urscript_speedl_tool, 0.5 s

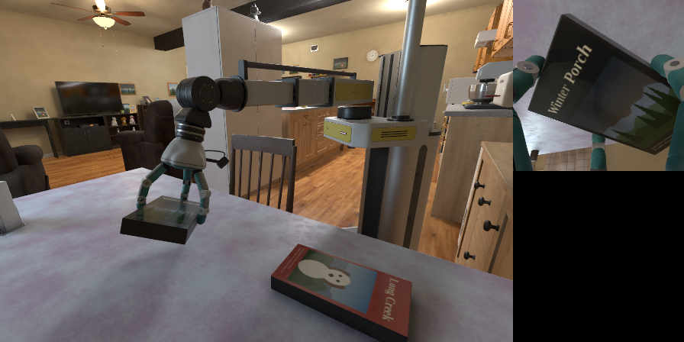R -182 219 460, -24 94 -23, 8 -22 -97, 117, tips 0 -67 148, 59 34 147, -57 33 147. Camera 302, -1 29 96, 100 3 0

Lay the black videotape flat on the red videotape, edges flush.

speedl(in_tool([0.204, 0.126, -0.022, -0.05, 0.09, -0.71]), a=5)
rq_move(71)
set_thumb([0.000, -0.002, 0.000])
set_index([-0.002, 0.003, 0.000])
set_middle([0.000, 0.000, 0.000])
